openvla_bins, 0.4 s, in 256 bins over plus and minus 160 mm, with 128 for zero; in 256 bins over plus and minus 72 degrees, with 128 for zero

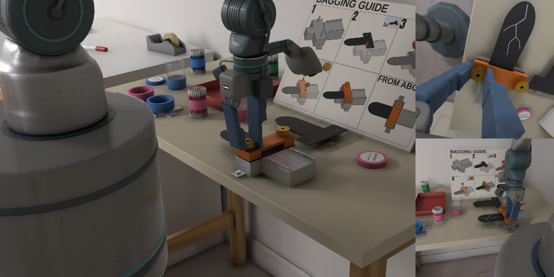R 90 3 1105, 7 92 40, 80 -28 52, 26. Camera 514, -6 -91 -40

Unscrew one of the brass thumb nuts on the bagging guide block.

120 127 132 122 48 93 45
